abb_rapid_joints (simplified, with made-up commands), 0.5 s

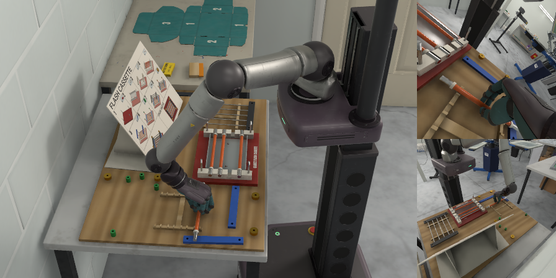R joints -34 77 -24 80 -136 -70 -1, 419 157 35, 0 0 -100, -98 18 0, 7, tips 15 36 124, 23 57 125, 6 57 125, -10 40 62, -21 40 56. Torso joints 798. Base. Camera 482 1424 1345, -6 -77 -63, -100 9 -1
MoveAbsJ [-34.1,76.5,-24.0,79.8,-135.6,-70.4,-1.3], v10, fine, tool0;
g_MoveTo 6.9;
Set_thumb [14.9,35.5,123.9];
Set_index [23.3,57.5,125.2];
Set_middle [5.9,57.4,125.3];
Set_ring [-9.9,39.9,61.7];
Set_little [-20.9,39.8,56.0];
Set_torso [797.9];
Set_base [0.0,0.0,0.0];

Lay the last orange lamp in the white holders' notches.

MoveAbsJ [-34.2,70.4,-25.7,86.8,-136.9,-70.8,-3.9], v80, fine, tool0;
g_MoveTo 0.0;
Set_thumb [16.0,47.5,119.9];
Set_index [22.5,52.6,123.4];
Set_middle [5.6,50.5,122.4];
Set_ring [-9.9,40.8,57.7];
Set_little [-21.1,40.2,52.5];
Set_base [0.0,0.1,0.0];
